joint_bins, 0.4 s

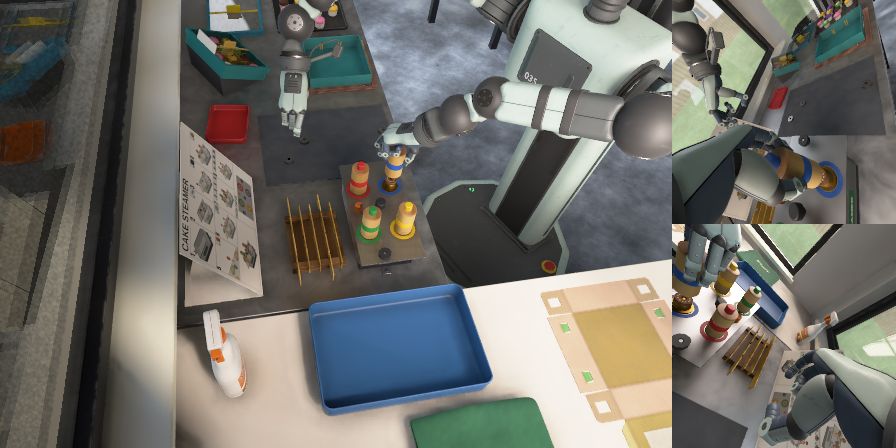R joints 123 38 47 76 33 -36 -87, 602 -223 200, -1 -1 -100, 60 80 -1, 24, tips 13 14 91, 13 64 92, 5 36 62, -8 34 56. L joints 122 16 64 106 33 -5 -55, 463 -61 177, 1 0 -100, -47 88 -1, 29, tips 12 -18 104, 20 -60 105, 6 -60 105, -8 -34 49. Torso joints 568. Base. Camera 968 436 929, -33 -46 -82, -84 54 4

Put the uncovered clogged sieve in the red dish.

128 128 128 128 128 128 128 75 128 128 128 128 128 128 128 128 128 128 128 128 135 129 131 127 131 120 131 43 128 128 128 128 128 128 128 128 128 128 127 126 128 128 128 128
